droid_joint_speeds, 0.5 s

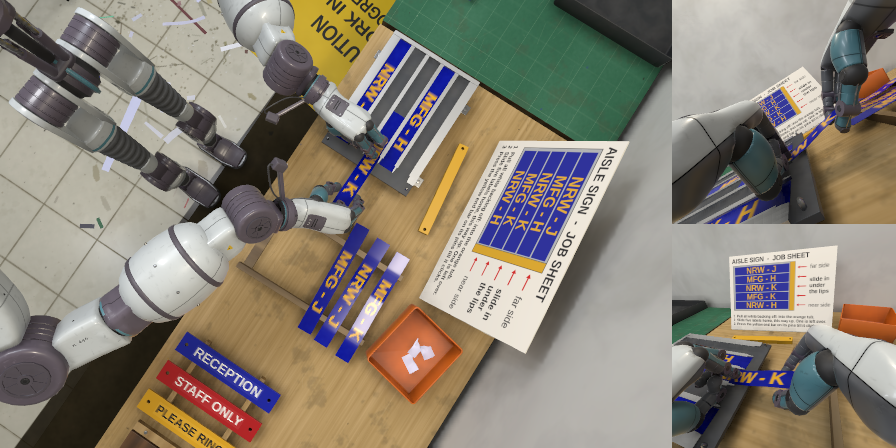R joints 58 34 -79 109 22 -50 96, 610 108 74, 0 58 -81, 100 1 1, 15, tips 21 33 154, 23 83 155, 9 54 93. L joints 0 32 -18 121 -22 -39 52, 602 224 61, 61 -2 -79, -79 -1 -61, 0, tips 30 -55 100, 26 -64 155, 8 -54 93. Torso joints 565. Base. Camera 670 -19 1041, -4 6 -100, 83 55 0

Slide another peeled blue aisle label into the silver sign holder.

[0.01, -0.01, 0.00, 0.00, 0.00, -0.02, -0.01, 0.87, 0.000, 0.000, 0.000, 0.000, 0.000, 0.000, 0.000, 0.000, 0.000, -0.08, 0.17, 0.16, -0.07, 0.13, 0.19, 0.06, 1.00, 0.000, 0.000, 0.000, 0.000, 0.001, 0.001, 0.000, 0.000, 0.000, -0.002, 0.000, 0.000, -0.002]
